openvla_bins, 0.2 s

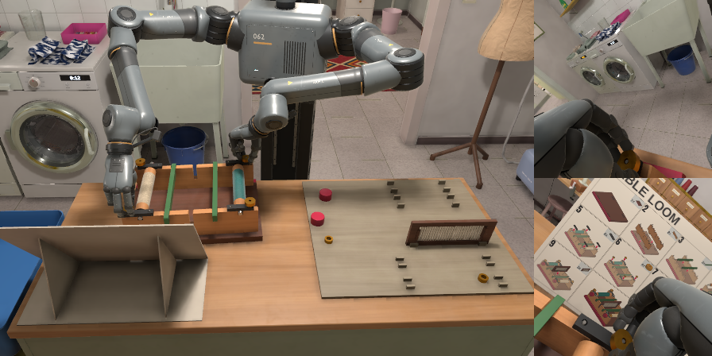R -350 75 1093, -2 83 56, 2 56 -83, 20, tips 15 28 123, 25 64 124, 6 65 124, -13 40 62. L -62 -65 1281, -5 79 62, 77 42 -48, 19, tips 17 -29 124, 25 -66 124, 6 -63 124, -14 -43 56. Base. Camera 839, 1 -80 -60

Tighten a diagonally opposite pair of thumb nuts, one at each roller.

128 128 128 127 152 146 12 128 131 126 128 127 127 128 127 127 128 128 127 128 128 128 128 128 128 10 128 128 128 128 127 128 128 128 128 128 128 128 128 128 128
